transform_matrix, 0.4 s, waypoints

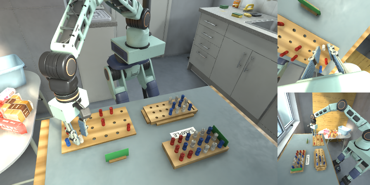R 414 -499 64, 0 0 -100, 50 -87 0, 30. Base. Camera 828 -549 563, -63 46 -63, 56 83 4
matrix: 0.866 0.499 0.003 0.414 0.499 -0.866 0.003 -0.499 0.004 -0.001 -1.000 0.064; gripper: 0.030
base: 0.000 0.000 0.000

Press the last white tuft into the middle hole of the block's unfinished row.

matrix: 0.866 0.500 0.004 0.414 0.500 -0.866 0.001 -0.499 0.004 0.001 -1.000 0.054
